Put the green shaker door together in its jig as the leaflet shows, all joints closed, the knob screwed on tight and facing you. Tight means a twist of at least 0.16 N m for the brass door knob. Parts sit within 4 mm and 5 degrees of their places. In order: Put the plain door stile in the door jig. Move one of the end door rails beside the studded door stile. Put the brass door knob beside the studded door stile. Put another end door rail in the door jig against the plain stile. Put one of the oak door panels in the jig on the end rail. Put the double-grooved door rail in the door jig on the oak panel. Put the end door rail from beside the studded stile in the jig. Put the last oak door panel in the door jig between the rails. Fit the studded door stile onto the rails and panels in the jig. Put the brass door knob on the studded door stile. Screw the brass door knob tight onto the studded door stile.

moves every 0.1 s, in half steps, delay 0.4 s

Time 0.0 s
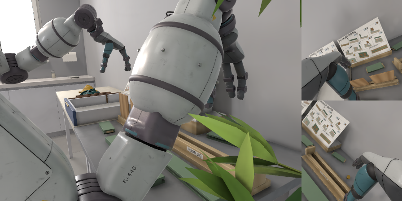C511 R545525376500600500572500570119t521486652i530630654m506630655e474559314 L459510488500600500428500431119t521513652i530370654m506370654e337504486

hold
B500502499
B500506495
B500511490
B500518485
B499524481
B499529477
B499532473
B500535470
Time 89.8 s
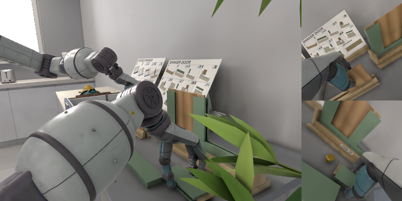C511 R518579373507599489588500548053t521520654i529593655m506595655e427550275 L481555471502600501412502452003t521455654i530432655m506431655e361504523

Rt501516498i500490499m500493499 Lt502483495m500504498
Rt501516498
Li499511496
Lt501485495
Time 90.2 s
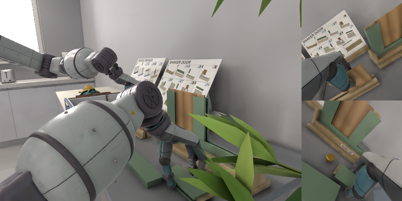C511 R518579373507599489588500548050t521522653i529592654m506592654e427550275 L481555471502600501412502452002t521454653i530433655m506432654e361504523

hold
R500496500 L498496499
R500472500 L498472499
R502444499502502499500 L498442499e507472508
R510420497512510497500 L490412495503500495500e504460513
R517416495525520493500 L477396486506500492500e498458515
R529424492540530488500 L459384474509500487500e492462517
R536436489553538482500 L451372468509502483500e491458519
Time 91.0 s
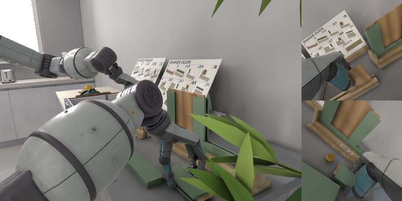C511 R518578373506599489588500548050t522521653i529592655m505592655e427549275 L481554471502600501412502452001t521453653i530433655m505432654e361504523

R540452488559544483500 L447378468511500482500e492460517
R541456490561546480500 L452384470509500483500e500460513
R543458490559546481500 L464406475508500485500e504466507
R541468490559546481500 L475438485506500492500e506476505
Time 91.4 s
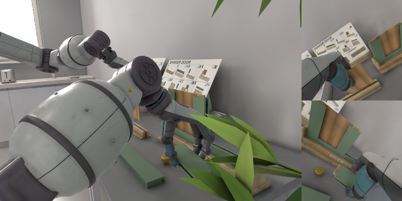C511 R522561373511599504593489536050t522521653i529592655m505592655e426550275 L477533468508600505412509453001t521453653i530433655m505432654e361496526

R542470494560546478500 L488466493503500497500
R541476496560546478500
R539486497559548481500e426552645
R541488496559548481500e443536627
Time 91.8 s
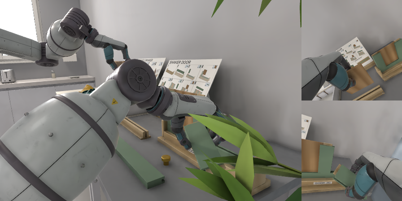C511 R531551372528588537596471497050t522521653i529592655m505592655e412562283 L468511462521597511414523454001t521453653i530433655m505432654e359488529

R541492498558548479500e458522619
R542496500558546479500e466514625 L499500498
R538496503556544479500e475504628
R535498506551540483500e485496621
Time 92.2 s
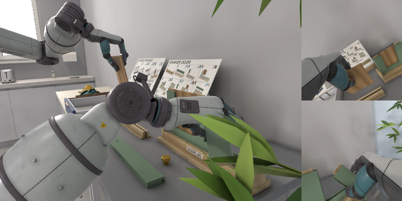C511 R540544371553563557584469456050t521521653i529591655m505592655e397574308 L467506461522597512415525454001t521453653i530433655m505432654e360487530

R527498507542532486500e496492599
R519500507530524489500e500492573
R511500503515514494500e502496541
R504498501506506498500e501498518
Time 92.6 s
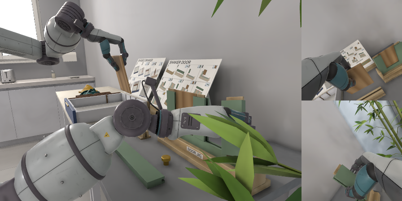C511 R549541370577531556562485423050t521521653i529592655m505592655e391577330 L467506461522597512415525454001t521453653i530433655m505432654e360487530

R500498500
hold
hold
hold
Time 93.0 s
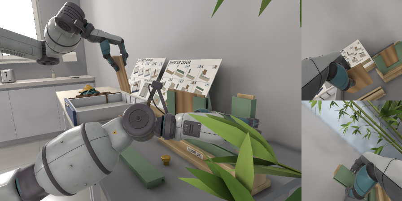C511 R554540371587514548548499412050t521521653i529592655m505592655e390575344 L467507462522597512415525454001t521453653i530433655m505432654e360487530

hold
hold
R500502500e502500493
R502506499t500516497i500490498m501494498e504502484
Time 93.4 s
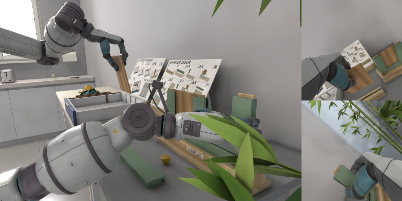C511 R554540370587513547547500412050t521521653i529592655m505592655e390575345 L467506461522597512415525454001t521453653i530433655m505432654e360487530

R501508498e504502478
R501510498499502498500e503502476
R502508499e505502476
R500510500e505502476
R500510500e505502474
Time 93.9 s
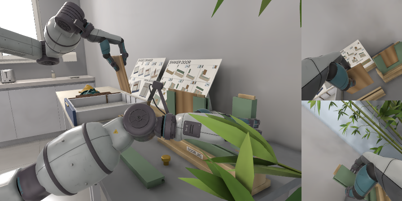C511 R554541370588513547547500412050t521521653i530591655m506592655e391575344 L467506461522597512415525454001t521453653i530433655m505432654e360487530

R500510500e505500474
R499512498498500501500e505500474
R499512498e505502474
R501510498e507502473
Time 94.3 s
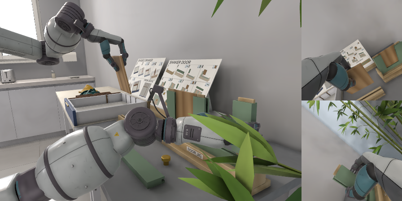C511 R555543370588513546546499411050t521521653i530591655m506592655e392576339 L467507461522597512415525454001t521453653i530433655m505432654e360487530

R503506497e510500470
R503502495e513498467 Lt500486495i500512495
R502500493e513496467
R503502495e511498468
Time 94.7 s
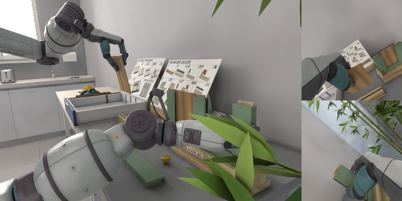C511 R555545370588513545546499411050t521521653i530591655m506592655e392576334 L467506461522597512415525454001t521453653i530433655m505432654e360487530

R503502497e512498469 Lt501485495i499510496
R502506499e509498474
R500504500e504498484
R500500500e496502509 L500500500
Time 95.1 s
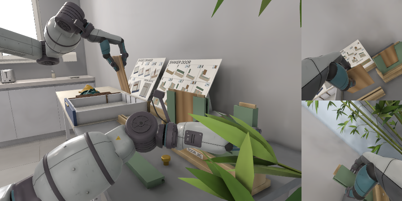C511 R555546369588513546546499411050t521521653i530591655m506592655e395576328 L467506461522597512415525454001t521454653i531434654m505431654e360487530

Re496502514
hold
hold
R500500500
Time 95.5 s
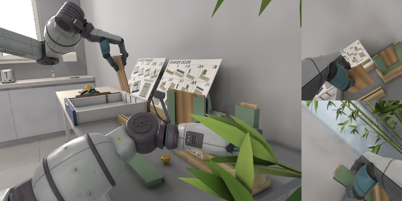C511 R555546369588513546546499411050t522521653i530591655m506592655e397575323 L467506461522597512415525454001t520454653i530434654m505431654e360487530

hold
Rt500508499i500495499m500497499
Rt500501500i500500501m500499500
Rt500499500i500501500m500501500
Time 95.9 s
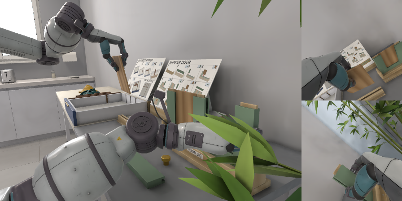C511 R555546369588513546546499411050t522521653i530591655m506592655e396576325 L467507462522597512415525454001t520454653i530434654m505431654e360487530

hold
Rt500499500i500501500m500501500
Rt500499500i500501500m500501500
Rt500495500i500505500m500505500
Rt500493500i500509500m500509500
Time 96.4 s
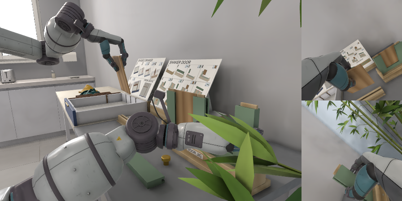C511 R555546369588513546546499411053t522520653i530593655m506593655e396576325 L467507461522597512415525454001t520454653i530434654m505431654e360487530

hold
Rt500498500
Lt502485495m501506497
hold
R488498493e497500476 L512498490
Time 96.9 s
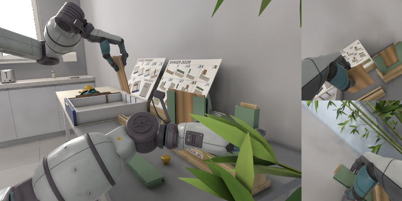C511 R555546369588513546546499411066t522514653i530600655m506600655e396576325 L467506461522597512415525454001t520454653i530434654m505431654e360487530

R465494481e492498431 L531494472499500502500
R448492473495504504500e486498417 L558488448497498505500
R442488471484512511500e490496432 L582480426497498505500
R444486481471520521500e509494460 L597478413497496505500
R452484491457528529500e527494500 L605478411498496507500
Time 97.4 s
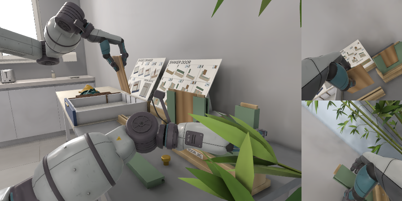C511 R555546369588513546546499411069t522513653i530603655m506603655e396576324 L467506461522597512415525454001t521454653i530434654m506431654e361487529

R458484500447532534500e536494537 L608476408496498507500
R461482503444532535500e536496560 L610474407495498506500
R461482501440522536500e525498549 L608476406497498505500
R460486497437504535500e517496508 L607478404497498505500e601470395
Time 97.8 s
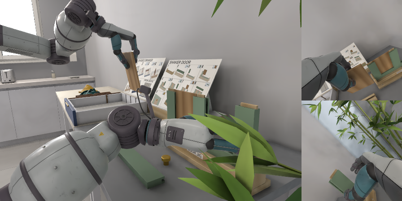C511 R544544363590523537539492408069t522513653i530603655m506603655e394575311 L482503448518598510415521453001t521454653i530434654m506431654e382486519

R464484490439482533500 L607474402497498503500e590438401
R467488487446462528500 L609472401497496503500e582432397
R471490486453448526500 L609478403497496503500e577446386
R473492487459442524500 L609488403495498506500e570464375
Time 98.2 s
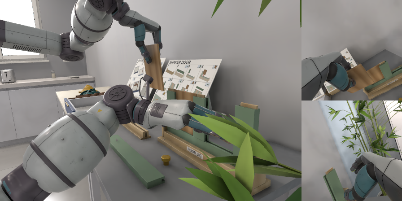C511 R535542362585552505526465410069t522513653i530603655m506603655e400574319 L504499430512599508415515450001t521454653i530434654m506431654e406481500

R478490490461438524500 L606500406495498504500e559444381
R477488492464436525500 L600510414497498503500e546420387
R477490492466438525500 L582518430496498501500e532424403
R479488492469442524500 L560518447e521446423
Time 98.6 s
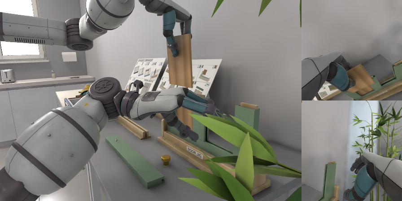C511 R529540360575566496547443433069t522513653i530603655m506603655e402571302 L523495413508599506415511448001t521454653i530434654m506431654e424470477

R482490495475452520500 L537514470498500499500e511470453
R485492498479462514500 L518508491e505488480
R492496500486476510500
hold
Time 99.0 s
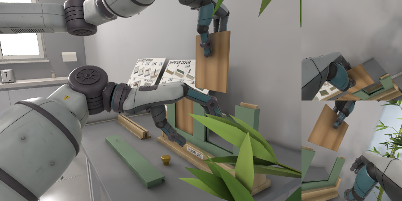C511 R523539358563578505576440475069t522513653i530603655m506603655e407558272 L543496395503600504416505446001t521454653i530434654m506431654e434457453

hold
L500500500499500498500
hold
hold
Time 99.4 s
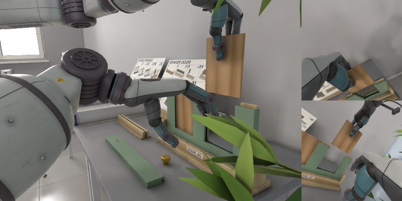C511 R519538357551586507585449511069t522513653i530603655m506603655e414543255 L550498389503600503416504446001t521454653i530434654m506431654e436453446

hold
hold
L500502500
L500506500
